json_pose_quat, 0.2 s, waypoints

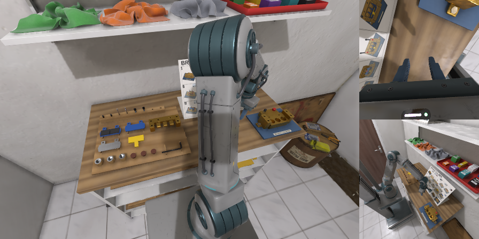R 401 -265 94, 0 -1 -100, -90 -43 0, 41. Base. Head -15 49. Camera -1 129 610, 64 -17 -75, -26 -96 0
{"arm": {"position": [0.401, -0.265, 0.094], "rotation": [0.002, 0.844, -0.536, 0.002], "gripper": 0.041}, "base": [0.000, 0.000, 0.000], "head": [-0.266, 0.848]}

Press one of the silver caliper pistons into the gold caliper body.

{"arm": {"position": [0.397, -0.209, 0.094], "rotation": [0.003, 0.884, -0.468, -0.002]}, "head": [-0.263, 0.848]}
